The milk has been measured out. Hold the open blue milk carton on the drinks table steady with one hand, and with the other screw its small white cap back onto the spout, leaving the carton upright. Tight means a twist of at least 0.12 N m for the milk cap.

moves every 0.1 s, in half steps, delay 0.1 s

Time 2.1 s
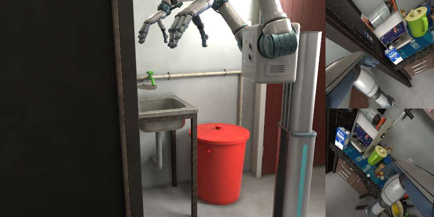C513 R491498571500600500409500458093t515490622i521603619m504605623r487605619l472601598e575446643 L519502462501600500591499542093t515510622i521397619m504395623r487394619l472398598e594436536

hold
Lm500501500
Li498500500m500515501r500508502l500502501
Li496500500m500539494r500536501l501519507
Li495500500m501557477r501558485l504543503
Lm502551466r503560464l508560482
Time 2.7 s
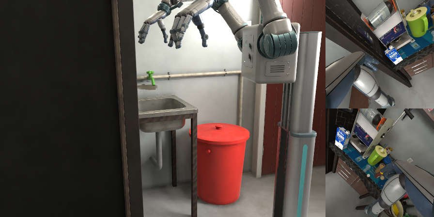C513 R491498571500600500409500458093t515490622i521603619m504605623r487605619l472601598e575446643 L519502462501600500591499542080t515510622i518397619m504434617r487430620l473419605e594436536

Lm502529471r504538462l509548467
Lr503516473l506525471
Lm501503494r501504488l503506487
Lr500501495
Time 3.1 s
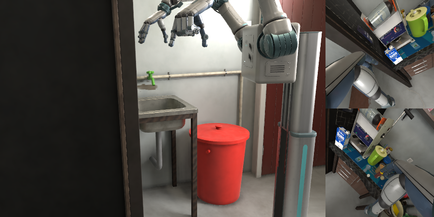C513 R491498571500600500409500458093t515490622i521603619m504605623r487605619l472601598e575446643 L519502462501600500591499542065t515510622i516397619m506463588r491468581l481467574e594436536

Rm500499500 Ll501501498
Ri498500500m500485501r500493502l500498501 Lm500500499r500500498
Ri496500500m500461494r500464501l501481507 Ll501501498
Ri495500500m501442477r501442485l504457503 Ll501500498
Rm502449466r503439464l509440482
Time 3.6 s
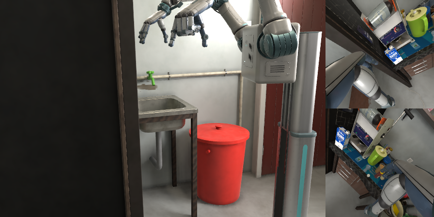C513 R491498571500600500409500458091t515490622i519603619m504588623r487594622l472596601e575446643 L519502462501600500591499542065t515510622i516397619m507464587r491468579l481468572e594436536

Rm502471471r504462462l509452467
Rm501490484r503484472
Rm501497494r501496488l502495487
Rr500499495l502499498
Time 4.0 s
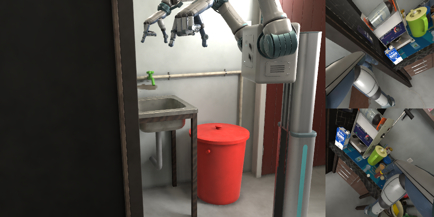C513 R491498571500600500409500458065t515490622i516603619m506537589r491532582l481534575e575446643 L519502462501600500591499542065t515510622i516397619m507464587r491468579l482468570e594436536

R500504500l501499498 L500504500
R500510500m500500499r500500498e500510500 L500510500e500510500
R500522500e500524500 L500522500e500524500
R500532500l501500498e500536500 L500532500e500536500
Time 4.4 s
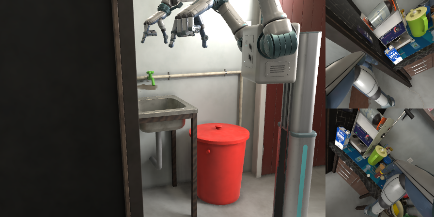C513 R491499571500600500409500458065t515490622i516603619m507536587r491531579l481533572e575447643 L519503462501600500591499542065t515510622i516397619m507464587r491468579l482468570e594437536

R500540500l501500499e500540500 L500540500e500540500
R500548500e500542500 L500548500e498542499
R500552500e500542500 L500552500e499542497
R500550500e500542500 L500550500e499542497
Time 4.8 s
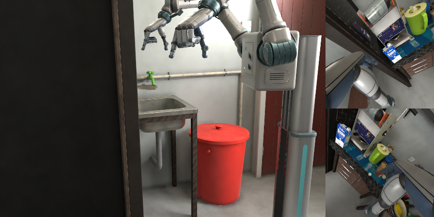C513 R491508571500600500409500458065t515490622i516603619m506536587r491532579l481532571e575455643 L520512462501600500591499542065t515510622i516397619m507464587r491468579l482468570e593445536

R500546500e500542500 L500544500e500542500
R500538500e500542500 L500538500e500542500
R500538500e500542500 L500538500e500542500
R500542500e500542500 L500542500e500542500
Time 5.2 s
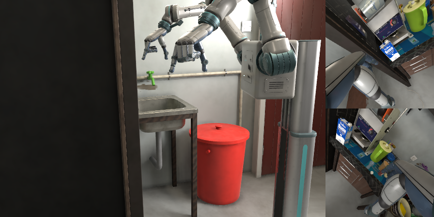C513 R491518571500600500409500458065t515490622i516603619m506536587r491532579l481532571e575464643 L519522462501600500591499542065t515510622i516397619m507464587r491468579l482468570e593454536

R500546500e500542500 L500544500e500542500
R500540500e500542500 L500540500e500542500
R500540500e500542500 L500542500e500542500
R500540500e500540500 L500540500e500540500
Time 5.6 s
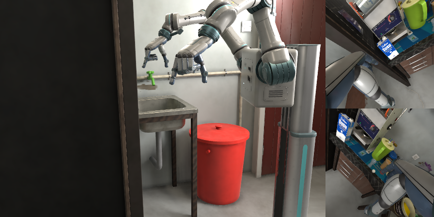C513 R491528571500600500409500458065t515490622i516603619m506536587r491532579l481532571e575475643 L519532462501600500591499542065t515510622i516397619m507464587r491468579l482468570e593466536

R500544500e500540500 L500542500e500540500
R500538500e500540500 L500538500e500540500
R500540500e500542500 L500540500e500542500
R500540500e500542500 L500540500e500542500
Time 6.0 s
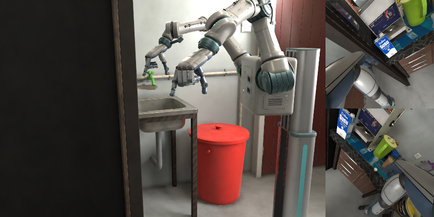C513 R491536571500600500409500458065t515490622i516603619m506536587r491532579l481532571e575482643 L519540462501600500591499542065t515510622i516397619m507464587r491468579l482468570e593472536

R500544500e500542500 L500544500e500542500
R500540500e500540500 L500540500e500540500
R500538500e500540500 L500540500e500540500
R500532500e500540500 L500534500e501540503
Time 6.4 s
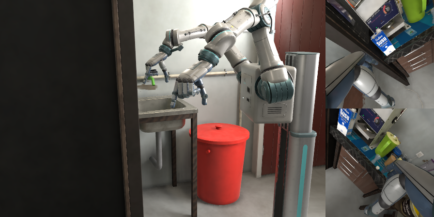C513 R491545571500600500409500458065t515490622i516603619m506536587r491532579l481532571e575491643 L519549462501600500591499542065t515510622i516397619m507464587r491468579l482468570e593481536

R500526500e500538500 L500526500e501540503
R500516500e500524500 L500514500e501526503
R500504500
hold
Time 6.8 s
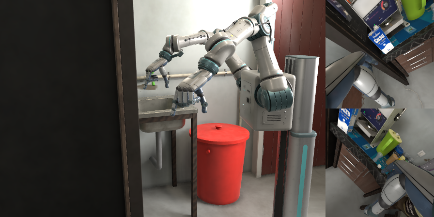C513 R491550571500600500409500458065t515490622i516603619m506536587r491532579l481532571e575498643 L519554462501600500591499542065t515510622i516397619m507464587r491468579l482468570e594489536

hold
hold
hold
L482510518494512490500t500489500i499509503e496500498
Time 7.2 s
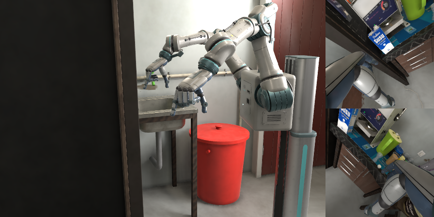C513 R491550571500600500409500458065t515490622i516603619m506536587r491532579l481532571e575498643 L519554462501600500591499542065t515510622i516397619m507464587r491468579l482468570e594488536

L464520538485524480500t500488500i499511503e488504501
L447530557479534474500t500489500i499511503e479506503
L437536567476542471500t500489500i500511502e472508502
L432542578474548470500t500489500i500511502e469510501
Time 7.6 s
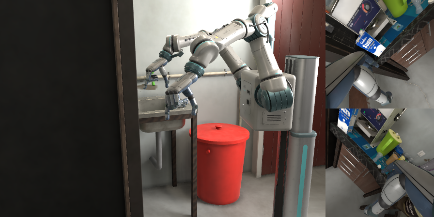C513 R491550571500600500409500458065t515490622i516603619m506536587r491532579l481532571e575498643 L510560472517597484597486520045t515496622i515410622m507464587r491468579l482468570e589490537

L428544586474552470500t500496500i500504501r500501499e466512497
L429544588476552475500t501484498i501517500m500501497r500501496l501501498e466510488
L428544592478552481500t500501500i500502500m499500500r500500499l501500500e466510484
L426542595482552487500t500502500m500500501e462512482
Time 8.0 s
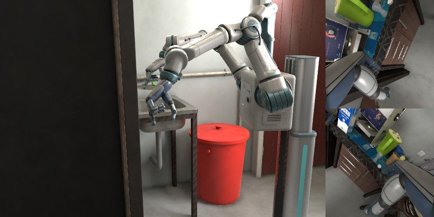C513 R491550571500600500409500458065t515490622i516603619m506536587r491532579l481532571e575498643 L497568488524589461595470490026t515484622i516423623m507464585r491469577l482468569e584492536

L429540593486548491500t499503501r500500501e459516483
L431538594489546495500t500499500e459520485
L430534595494546499500e457524493
L430530591498542504500
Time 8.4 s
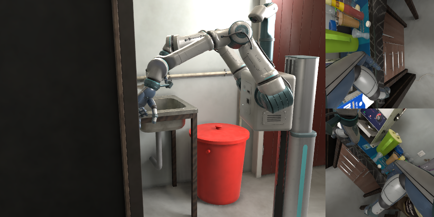C513 R491550571500600500409500458065t515490622i516603619m506536587r491532579l481532571e575498643 L479577511510582444582461458031t515487622i515418623m507464587r491469578l482468570e572497533

L430528591502538505500
L427524589506536510500
L425520588509532513500
L424518586514528518500
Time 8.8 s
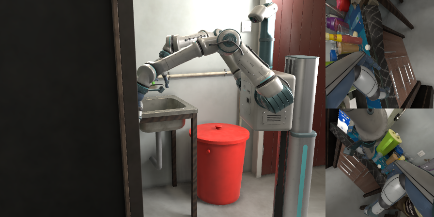C513 R491550571500600500409500458065t515490622i516603619m506536587r491532579l481532571e575498643 L462583531491584447569467436031t515487622i515418623m507464587r491469578l482468570e562504532

L424514586517522521500
L429512588521516526500
L432510587524510529500
L423508561523504526500
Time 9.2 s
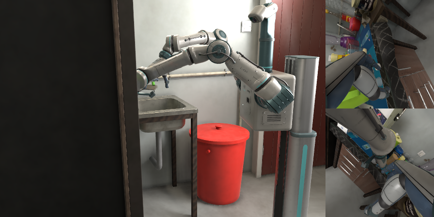C513 R491550571500600500409500458065t515490622i516603619m506536587r491532579l481532571e575498643 L446586550470587462564489424031t515487622i515418623m507464587r491469578l482468570e554513531

L415506530517498521500
L422506511513496515500
L442506506508498511500
L467502500506498507500
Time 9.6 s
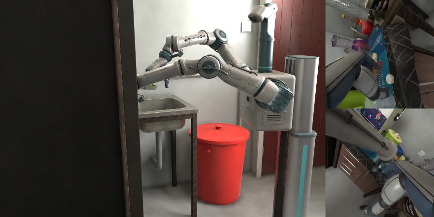C513 R491550571500600500409500458065t515490622i516603619m506536587r491532579l481532571e575498643 L430587555461587469566503425031t515487622i515418623m507464587r491469578l482468570e545528531

hold
L498498499
hold
L498504499t500499500i500501500
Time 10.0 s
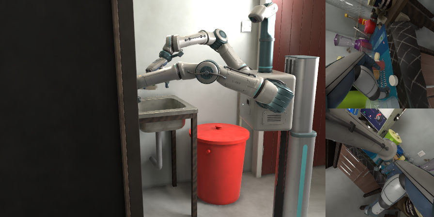C513 R491550571500600500409500458065t515490622i516603619m506536587r491532579l481532571e575498643 L428587555460587470566505425031t515487622i515418623m507464587r491469578l482468570e544530531

L494518495t500492499i500509500m500500499r500500499
L488534488t500497500i500503500m499500500
L486542487t501490499i501511500m500501498r500501498l500500499
L485544489t500502500i500498500m500500501r499500500l500500501
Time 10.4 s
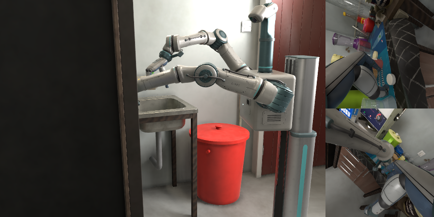C513 R491550571500600500409500458065t515490622i516603619m506536587r491532579l481532571e575498643 L427592554460587470566505425024t515482622i515423623m506464587r491469578l482468570e543533530

L488538492r499500500
L494530495i499494500m500499501r500500501
L497516496
hold
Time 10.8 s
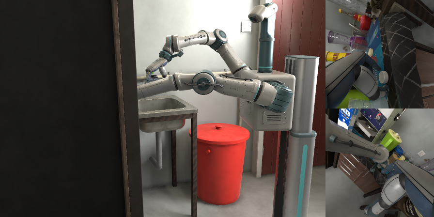C513 R491550571500600500409500458065t515490622i516603619m506536587r491532579l481532571e575498643 L425599552460587470566505425026t515484622i515421623m506464587r491469579l481468571e541540529

Lr500500499
hold
Lt500495501i500503500
Lt500490501i500509500
hold
L497502501t501496500i500508500
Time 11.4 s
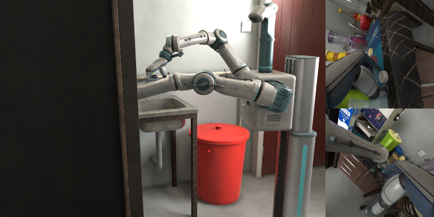C513 R491550571500600500409500458065t515490622i516603619m506536587r491532579l481532571e575498643 L425599552460587470566505425021t514480622i515424623m506463587r491469578l481468571e541540529

Lt501497500
Lt502495498i501510499m500501499r500500499l501500499
Lt502487496i502516497m500502496r500501496l501500497
Lt502486495l502501496
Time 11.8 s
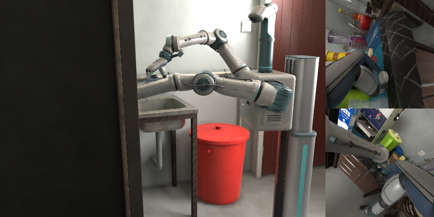C513 R491550571500600500409500458065t515490622i516603619m506536587r491532579l481532571e575498643 L425599552460587470566505425014t514476622i515431623m506464587r491469578l482468570e541541529

L500502500t502493498i501506499m500502496r500501496l502501496
Li501504499m500502496r500501496l502500496
Lt502491498i501507499m500502496r500501496l501501496
Lt502489498i501511499m500501496r500501496l501501496
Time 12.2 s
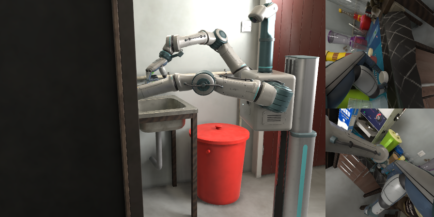C513 R491550571500600500409500458065t515490622i516603619m506536587r491532579l481532571e575498643 L425599552460587470566505425012t514476621i515432623m506466582r491470574l483469565e541541529

Lt502486496i502515497m500501496r500501496l501500496
Lt502487497i502514498m500501496r500501496l501500497
Lt502491498i502511498m500501496r500501496l501500498
Lt502492498i501508498m500501496r500501496l500500498
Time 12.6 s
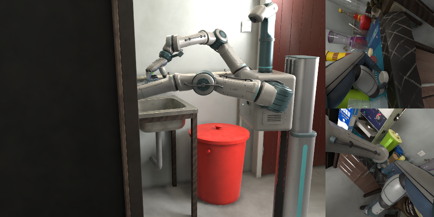C513 R491550571500600500409500458065t515490622i516603619m506536587r491532579l481532571e575498643 L425599552460587470566505425010t514475622i515433623m507468577r492471570l484470560e541541529

Lt501494499i500506499r500500496l500499499
Lt502496499i500504499m500499499r500499498l500499501
Li500503499m500499501r500499500l500499503
L500498500m500499503r500499501l500500504
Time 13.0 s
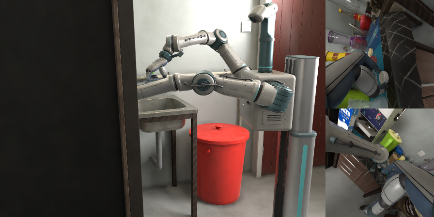C513 R491550571500600500409500458065t515490622i516603619m506536587r491532579l481532571e575498643 L425599552460587470566505425011t514476622i515433623m507468573r492471567l483469558e541541529

L504478502t502493499i501506500m500499503r500499501l500500504
L510452502t502488497i502511498m500500501l501500502
L521424499499496502500t501482495i503518496m500500498r500500497l501500500
L532408493500494500500t500485496i502516497m500500496r500501496l501500498
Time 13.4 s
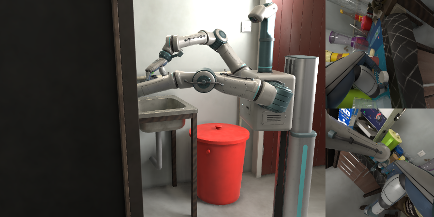C513 R491550571500600500409500458065t515490622i516603619m506536587r491532579l481532571e575498643 L426595552460587470566505425011t515475622i515432623m507467576r492470569l483469561e542537529

L542398487500492500500m500501496l501500497
L546398478500488500500t501482495i502518496m500501497r500500496
L545400462499486497500t502483495m500500498
L542410445499484497500t502486496i502515497m500500498r499500497l500500499e549436499
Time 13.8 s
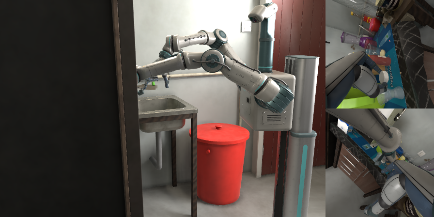C513 R491550571500600500409500458065t515490622i516603619m506536587r491532579l481532571e575498643 L434573549461586467571506430010t514475622i515433623m507468572r492471566l483469558e551517530

L531424422501484498500t502489497i502512498e541448488
L523440405500484500500t501490497i501510498e530462474
L517450391500482500500t500494499i500506499e523472465
L514456387501482498500t500496499i500503499m500500503r500499501l501500503e516480461
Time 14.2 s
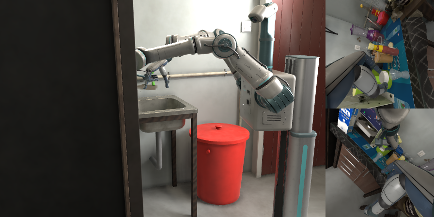C513 R491550571500600500409500458065t515490622i516603619m506536587r491532579l481532571e575498643 L441557534465586463578505438011t515476622i516434623m507468570r492471564l482469557e560505527

L512460391499484497500m500499505r500499503l501500505
L510458390498484499500t500496500i500502500m500499506r500499504l501500506
L511458388500482500500m500499506r500500504l501499505
L511460388500482500500t500494499i500503500
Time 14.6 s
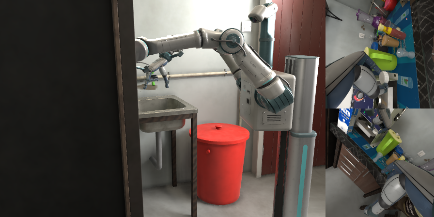C513 R491550571500600500409500458065t515490622i516603619m506536587r491532579l481532571e575498643 L444546506472586459587505450013t514477622i515433623m507467576r492470569l483469561e564501516

L509464387500484500500t500496499l500500503
L506470385500484500500i500502500m500499502r499500501
L500482383500484500500t500497499m500499502l500500503
L495492385497486501500t500498499m500499503r500499502
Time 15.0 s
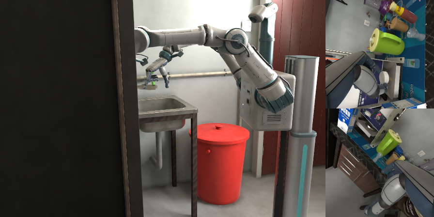C513 R491550571500600500409500458065t515490622i516603619m506536587r491532579l481532571e575498643 L446540484476587456591505460013t514477622i515433623m507466579r492470571l482469563e563502509

L492500392497488501500t500496499l501499503
L490504400500488500500t501494499i501504500m499500500r500500499l501499501
L489504420500490500500t501491498i501506499m500501498r500501497l501500499
L492504438t501490498i501507499m500501496r500501496l501500497
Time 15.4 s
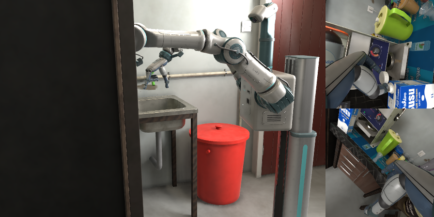C513 R491550571500600500409500458065t515490622i516603619m506536587r491532579l481532571e575498643 L445539461480587454595505469013t514477622i515433623m507465581r492470573l483469566e557511498

L497502470499496502500t501489498i501509499m500501496r500501496l501500496
L500500491t501487497i502512498m500501496r500501496l501500496
Lt501489497m500501496r500501496l501500496
Lt500496499i500505499m500501496r500501496
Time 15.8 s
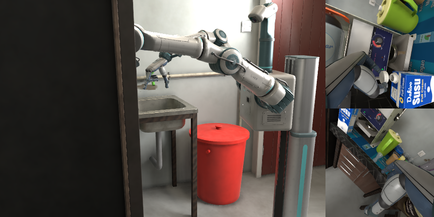C513 R491550571500600500409500458065t515490622i516603619m506536587r491532579l481532571e575498643 L444540452482587453596505472011t514475622i515433623m507467577r492471569l483469561e554517494

L498502499m500500499r500499498l500500501
L494508495m500500502r499499500l500500503
L490516489t501493498i501506499r499499501l500500504
L494522490t501489498i501510499m500500501r500500499l501500502
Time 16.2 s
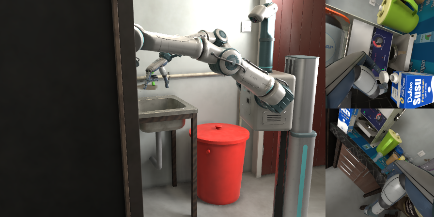C513 R491550571500600500409500458065t515490622i516603619m506536587r491532579l481532571e575498643 L443540452482586453596505472012t514476622i515433623m507467575r492471567l483469560e553518494

L497524496t501487497i502512498m500500497r500500497l501500499
L500516500t501487497i502513498r500500496l501500497
L500512500t500491498i501511498m500501496r500500496
Lt500493499i501508499m500500497r500500497
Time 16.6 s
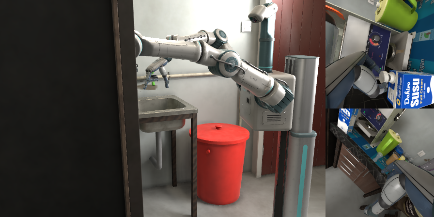C513 R491550571500600500409500458065t515490622i516603619m506536587r491532579l481532571e575498643 L442544451482586453596505472010t514475622i515433623m507467574r492471567l483469559e553519493

Lt500495499i500506499m500500499l501500501
Lt501495499i501505500m500499503r499500501l501500503
L502500501m500500505r499500503l501500504
Ll500500505
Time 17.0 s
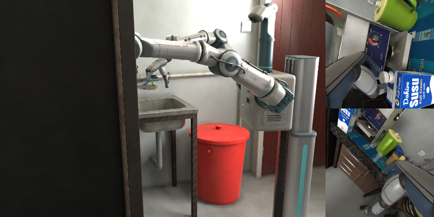C513 R491550571500600500409500458065t515490622i516603619m506536587r491532579l481532571e575498643 L442545451481586453596505472012t514477622i515433623m507467572r492471566l483469558e553519493

Lt500495499i500504500m500500503r500499502
L498500499498500499500t500496499i500503500m500499503r500499502l500499504
L496502500495500496500t500497499i500502500m500499504r500499502l501499504
L495506502494500493500m500499504r500500502
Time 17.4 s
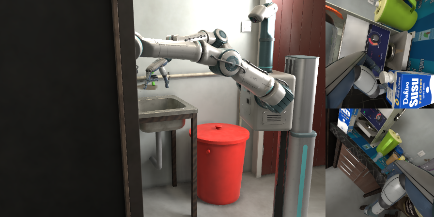C513 R491550571500600500409500458065t515490622i516603619m506536587r491532579l481532571e575498643 L442545451482586453596505472012t514477622i515433623m507467577r492470570l482469563e553519493

L496506503496500494500m500499504r500500502l500499503
L499506502t501495499i500503500
L500504500t501493499i501505500m500499500
L501506498m500500498r500500498l501500499
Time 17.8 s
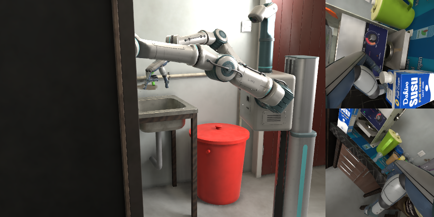C513 R491550571500600500409500458065t515490622i516603619m506536587r491532579l481532571e575498643 L442547451485586450596501472013t514477622i515433623m507466582r492470574l482468566e550523494

L500508500m500501497r500500497
L500508500t500494499
L500508500t500495499i500504499
L500508500t501496499i500503499
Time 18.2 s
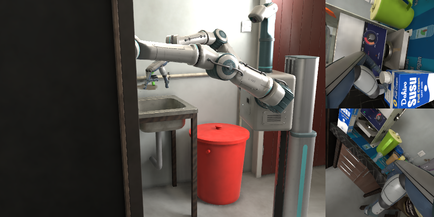C513 R491550571500600500409500458065t515490622i516603619m506536587r491532579l481532571e575498643 L442548451485586450596501472012t514477622i516433623m507466580r492470572l483468565e551522494

Lt501496499m500499501r499500500l501500501
Lt501497500i500502500m500499502r499500501l500500502
Lm500499503
Lt501495499i500503499
Lt501496499i500502500m500500501
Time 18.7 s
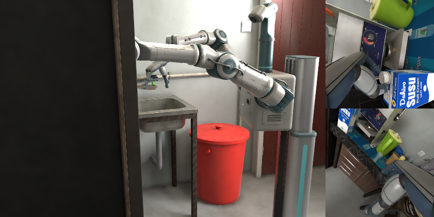C513 R491550571500600500409500458065t515490622i516603619m506536587r491532579l481532571e575498643 L442549451485586450596501472013t514478622i515433623m507466581r491470573l482469566e551521494

Lt500499500i500501500m500500499l501500500
Lt500502500i500499500l500500499
Lt500504500i500497500
Lt500505500i500495500
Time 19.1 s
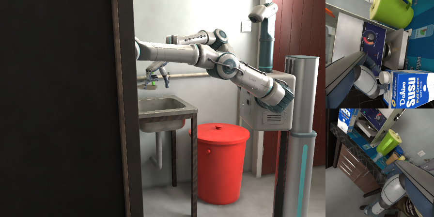C513 R491550571500600500409500458065t515490622i516603619m506536587r491532579l481532571e575498643 L442549451485586450596501472014t514478622i515432623m507465581r491470573l482469565e551521494

Lt501507500i500490500m500499502r500500502l500499502
Lt501503500m499499504r500499503
Lm499499503r500499503
Lm500499503r500499503l501500504
